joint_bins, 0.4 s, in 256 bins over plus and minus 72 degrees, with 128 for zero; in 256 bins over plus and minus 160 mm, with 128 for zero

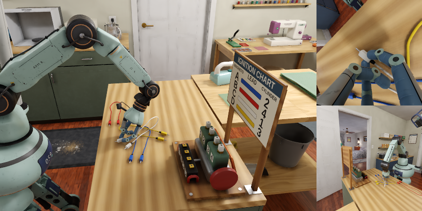R joints -9 45 92 -11 71 -10, 398 24 880, -51 -25 -82, 74 36 -57, 18, tips 0 28 103, 11 -3 144, -12 -2 144. Torso joints 292. Base. Camera 452 -806 1514, 11 86 -50, 99 -13 -1

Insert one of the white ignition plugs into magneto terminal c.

128 121 133 128 125 131 37 128 128 128 128 128 128 128 128 128 128 128 128 128
